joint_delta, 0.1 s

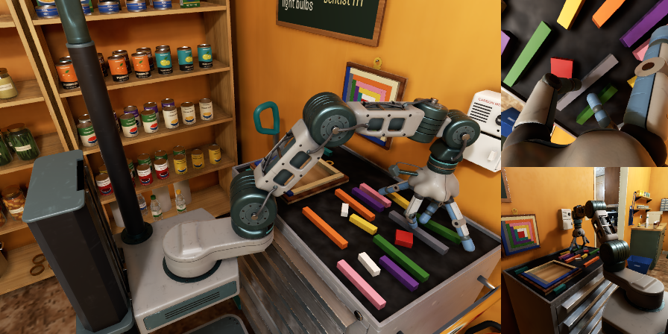R joints 13 8 31 72 11 80 -36, 620 -218 1001, -7 -1 -100, 100 6 -7, 21, tips 0 -20 157, 124 0 138, 0 20 157, -124 0 138. Torso joints 577. Base. Camera -34 -585 1567, 35 77 -54, 90 -43 -2

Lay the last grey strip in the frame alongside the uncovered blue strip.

R495509501522482478514499t500500500i500500500m500499500r501500500 B500500500
